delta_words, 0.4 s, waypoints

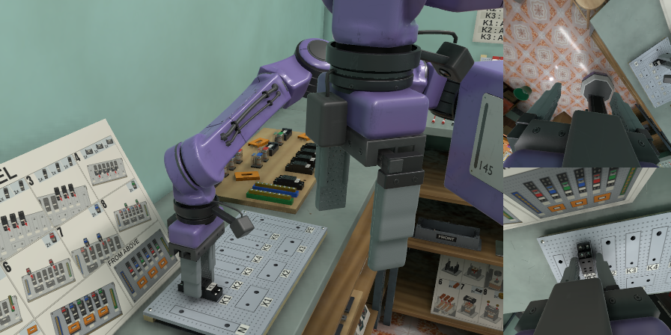R -83 507 715, 0 100 0, 41 0 91, 33. L 92 219 398, 0 100 0, -28 0 96, 94. Camera 549, 0 39 92, 100 -1 0

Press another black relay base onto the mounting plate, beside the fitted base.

R right 13 up 46 away 29 tipaway 0 L right 0 tipaway 0
